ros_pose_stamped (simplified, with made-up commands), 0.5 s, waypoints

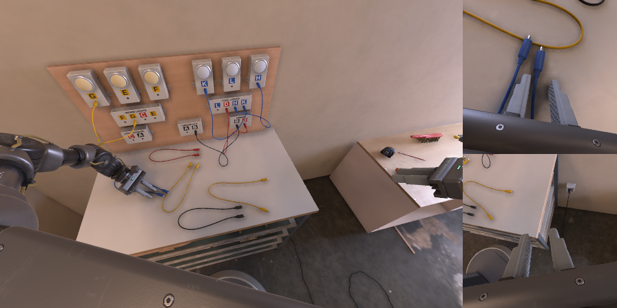R 486 -389 333, 44 48 -76, 74 -67 1, 25. L 415 456 16, -5 -65 -76, -100 8 0, 26. Base. Head 12 50. Camera 125 17 744, 63 14 -77, 21 -98 0
right_pose: {position: {x: 0.4863, y: -0.3892, z: 0.3327}, orientation: {x: -0.856, y: -0.382, z: -0.320, w: 0.139}}
right_gripper: {position: 0.0254}
left_pose: {position: {x: 0.4155, y: 0.4562, z: 0.0161}, orientation: {x: 0.636, y: -0.688, z: 0.238, w: 0.255}}
left_gripper: {position: 0.0260}
base: {forward: 0.0000, left: 0.0000, turn_left: 0.000}
head: {pan: 0.215, tilt: 0.873}

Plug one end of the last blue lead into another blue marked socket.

right_pose: {position: {x: 0.4863, y: -0.3893, z: 0.3328}, orientation: {x: -0.856, y: -0.382, z: -0.320, w: 0.139}}
left_pose: {position: {x: 0.4183, y: 0.4263, z: 0.0164}, orientation: {x: 0.636, y: -0.688, z: 0.238, w: 0.255}}
left_gripper: {position: 0.0182}
base: {forward: 0.0002, left: 0.0000, turn_left: 0.000}
